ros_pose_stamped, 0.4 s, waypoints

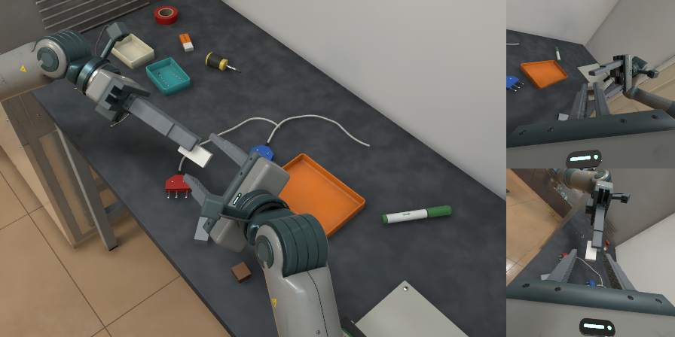R 561 62 202, 16 93 -34, 78 9 61, 66. L 564 106 210, 33 -90 -30, -53 -44 73, 15. Camera 273 -403 829, 41 50 -77, 77 -64 0
right_pose: {position: {x: 0.5607, y: 0.0623, z: 0.2021}, orientation: {x: -0.403, y: -0.713, z: -0.540, w: 0.194}}
right_gripper: {position: 0.0658}
left_pose: {position: {x: 0.5636, y: 0.1063, z: 0.2095}, orientation: {x: 0.795, y: -0.140, z: 0.296, w: 0.511}}
left_gripper: {position: 0.0147}

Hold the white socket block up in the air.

right_pose: {position: {x: 0.5926, y: 0.0522, z: 0.1877}, orientation: {x: -0.537, y: -0.656, z: -0.502, w: 0.172}}
left_pose: {position: {x: 0.5901, y: 0.1581, z: 0.2286}, orientation: {x: 0.819, y: -0.201, z: 0.301, w: 0.445}}
left_gripper: {position: 0.0000}
